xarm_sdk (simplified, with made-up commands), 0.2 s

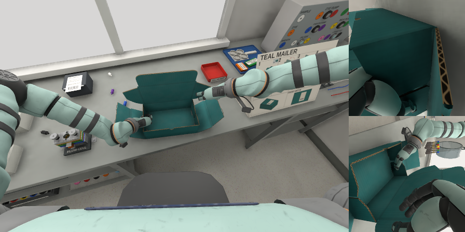R 450 -138 169, 57 10 -82, -11 99 4, 18, tips 13 24 104, 18 55 105, 3 55 105. L 443 133 32, 77 17 -61, -18 98 5, 0, tips 9 -33 103, 17 -42 104, 4 -43 104. Base. Head -1 55. Camera 90 -2 597, 53 -1 -85, -3 -100 0
right.set_servo_cartesian([450.2, -138.2, 168.9, 177.3, 35.2, -175.3])
right.set_gripper_position(190)
right.move_thumb(12.6, 24.1, 104.1)
right.move_index(18.1, 54.9, 105.0)
right.move_middle(3.1, 54.6, 105.4)
left.set_servo_cartesian([443.1, 132.6, 31.7, 175.2, 52.0, -173.5])
left.set_gripper_position(0)
left.move_thumb(8.7, -32.8, 103.2)
left.move_index(17.2, -41.5, 104.5)
left.move_middle(4.0, -42.5, 104.1)
base.move(0.0, 0.0, 0.0)
head.move(-1.5, 54.8)

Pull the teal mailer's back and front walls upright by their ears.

right.set_servo_cartesian([473.2, -143.7, 181.0, 174.6, 41.6, -176.6])
right.set_gripper_position(191)
right.move_thumb(12.6, 23.7, 104.2)
right.move_middle(3.1, 54.7, 105.3)
left.set_servo_cartesian([441.0, 132.4, 23.6, 174.9, 52.2, -174.0])
left.move_thumb(19.5, -69.8, 79.1)
left.move_index(15.4, -17.2, 88.8)
left.move_middle(4.2, -31.8, 97.9)
